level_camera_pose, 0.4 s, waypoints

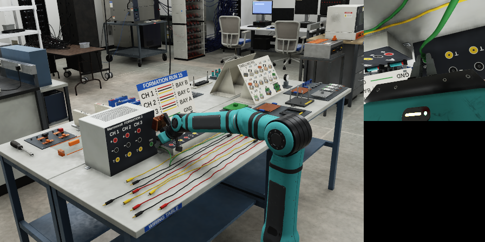R -146 716 1597, -55 67 50, -67 0 -74, 11. Camera 795, -2 35 94, 100 5 0
R464679649445567550433500426011

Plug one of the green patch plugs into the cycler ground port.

R461679651444567550433500426000
